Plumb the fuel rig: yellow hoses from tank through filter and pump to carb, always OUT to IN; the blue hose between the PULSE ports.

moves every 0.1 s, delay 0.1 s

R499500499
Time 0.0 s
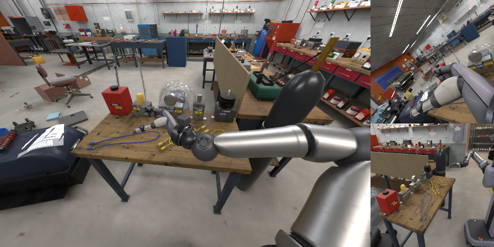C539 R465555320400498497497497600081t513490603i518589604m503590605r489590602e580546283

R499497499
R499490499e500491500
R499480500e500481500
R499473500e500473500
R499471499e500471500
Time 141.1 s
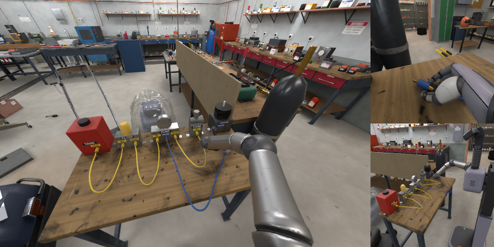C539 R563650374537567564586502449009t513524604i513555605m505536562r492533555e553575307

Rt500503500
Rt500503500i501495500
Rt500501500i500498500
Rt501512497i502487496m500500499r500500499
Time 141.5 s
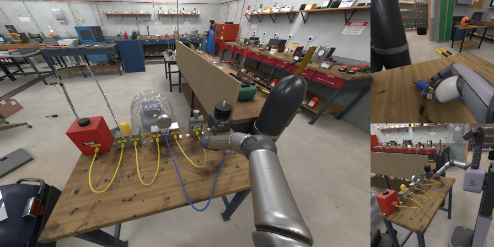C539 R563650374537567564586502449006t513526605i513552606m505536562r492534555e553575307

Rt502523491i504477490m500500497r500500497
Rt503529487i506471485
R499498499m500500497
R499492499500497500500m500500497r500500498
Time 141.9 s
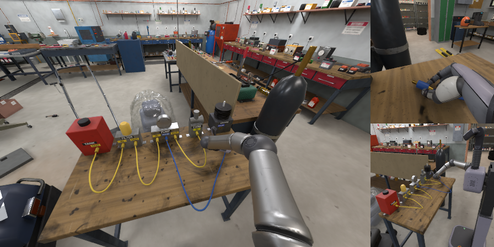C539 R563650374537567564586502449003t513527604i513550605m506536559r492534553e553575307

R500486499499494500500t503528487r500500498
R501482501497488501500i506472485m500500497r500500498
R501480503495482502500
R500482507494478502500m500500498r500500498
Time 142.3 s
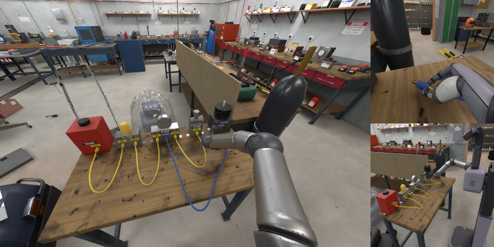C539 R564646375531568566590501456003t513528604i513550605m506536556r492534551e555572306

R498484510493477502500
R498486513493476501500m500501498r500501498
R498488515493476501500
R498490516493476500500
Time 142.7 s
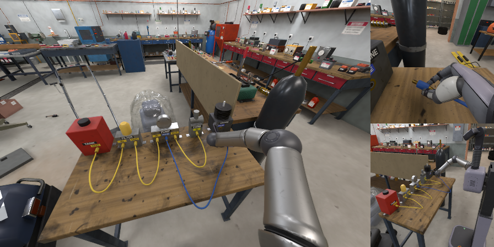C539 R563642379511575566598501483004t513528604i513550605m506537553r492534548e563565302

R498492517493476500500
R497493518493476499500r500501499
R497494519494476499500
R497496519494476498500
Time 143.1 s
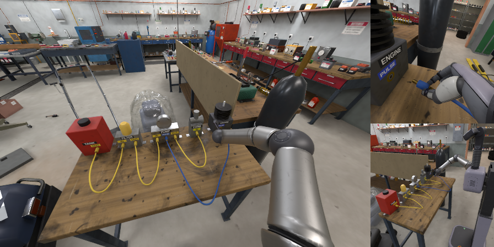C539 R561640385495580560600500509004t513528604i513550605m506537553r492535547e566563300

R498497519494477498500
R496498519495483499500
R496498519497489499500
R496498514
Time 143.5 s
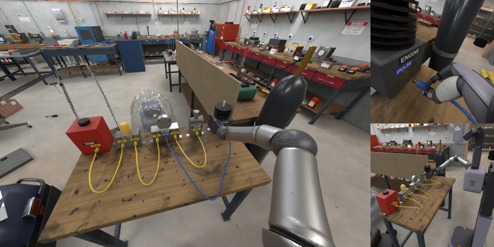C539 R560640391484583553596500529004t513528604i513550605m506537553r492535547e566563301

hold
hold
hold
R499499499
hold
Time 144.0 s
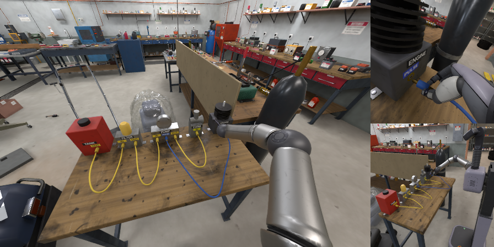C539 R560639393483583553595500531004t513528604i513550605m506537553r492535547e565564301

R500499500
R502498502
R502497503
R501497504
R499498505500500500500
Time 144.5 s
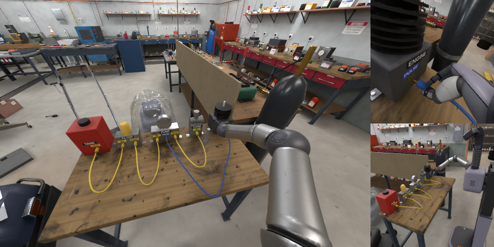C539 R560639394483583553595500531004t513528604i513550605m506537553r492535547e564565302

R498499507
R497499506
hold
hold
